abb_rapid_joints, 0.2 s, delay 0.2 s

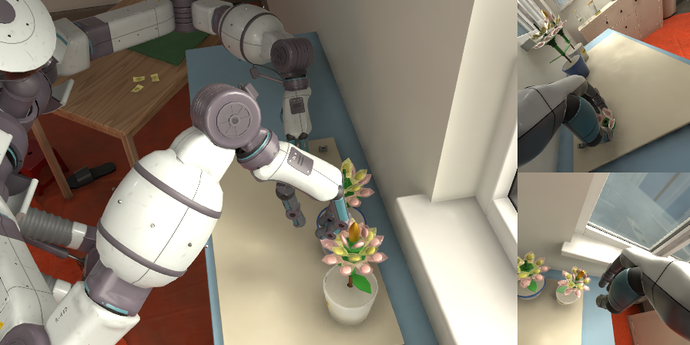R joints 130 58 -57 102 -113 103 -132, 766 -373 362, -1 0 -100, 97 -26 0, 19, tips 21 39 153, 30 77 155, 5 78 155. L joints 113 48 -75 100 101 -65 -34, 743 112 42, 0 1 -100, -16 99 1, 41, tips 21 -27 153, 30 -88 155, 6 -89 154. Torso joints 269. Camera 745 -969 1100, -6 69 -72, 100 2 -7
T_ROB_R: MoveAbsJ [129.5,58.2,-56.8,101.5,-112.9,102.7,-131.8], vmax, fine, tool0;
T_ROB_R: g_MoveTo 18.6;
T_ROB_R: Set_thumb [21.3,38.6,153.4];
T_ROB_R: Set_index [29.9,77.4,155.0];
T_ROB_R: Set_middle [5.4,77.8,154.8];
T_ROB_L: MoveAbsJ [112.8,48.1,-74.9,100.3,101.0,-64.7,-33.6], vmax, fine, tool0;
T_ROB_L: g_MoveTo 41.1;
T_ROB_L: Set_thumb [21.5,-26.9,153.0];
T_ROB_L: Set_index [30.0,-88.2,154.5];
T_ROB_L: Set_middle [5.8,-88.6,154.4];
Set_torso [269.4];

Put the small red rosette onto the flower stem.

T_ROB_R: MoveAbsJ [129.5,58.3,-56.8,101.6,-112.8,102.7,-131.9], vmax, fine, tool0;
T_ROB_R: g_MoveTo 19.0;
T_ROB_R: Set_thumb [21.5,38.7,152.7];
T_ROB_R: Set_index [30.0,77.3,155.0];
T_ROB_R: Set_middle [5.4,77.7,154.8];
T_ROB_L: MoveAbsJ [116.4,47.3,-74.8,100.3,102.4,-66.6,-30.9], vmax, fine, tool0;
T_ROB_L: g_MoveTo 26.0;
T_ROB_L: Set_thumb [21.6,-34.5,152.3];
T_ROB_L: Set_index [29.9,-83.9,153.9];
T_ROB_L: Set_middle [5.9,-85.8,153.7];
